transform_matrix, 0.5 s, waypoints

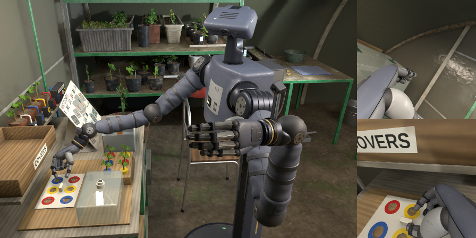R 754 -101 68, 13 67 -73, 98 -20 0, 14, tips 15 26 124, 15 67 125, 6 44 74, -10 40 66, -21 39 59. L 360 487 529, 86 -49 -13, -50 -79 -36, 96, tips 15 12 123, 21 -106 124, 4 -106 125, -13 -107 122, -28 -104 102. Base. Camera 564 1028 828, -25 -87 -43, -96 27 0
right matrix: 0.146 0.980 0.132 0.754 0.720 -0.197 0.666 -0.101 0.679 -0.002 -0.735 0.068; gripper: 0.014; thumb: 0.015 0.026 0.124; index: 0.015 0.067 0.125; middle: 0.006 0.044 0.074; ring: -0.010 0.040 0.066; little: -0.021 0.039 0.059
left matrix: -0.071 -0.501 0.863 0.360 -0.379 -0.786 -0.488 0.487 0.923 -0.362 -0.134 0.529; gripper: 0.096; thumb: 0.015 0.012 0.123; index: 0.021 -0.106 0.124; middle: 0.004 -0.106 0.125; ring: -0.013 -0.107 0.122; little: -0.028 -0.104 0.102
base: 0.000 0.000 0.000

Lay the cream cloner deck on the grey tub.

right matrix: 0.150 0.979 0.137 0.756 0.719 -0.203 0.664 -0.091 0.678 -0.001 -0.735 0.053; index: 0.015 0.068 0.125
left matrix: -0.071 -0.501 0.863 0.360 -0.380 -0.786 -0.488 0.487 0.922 -0.362 -0.134 0.529
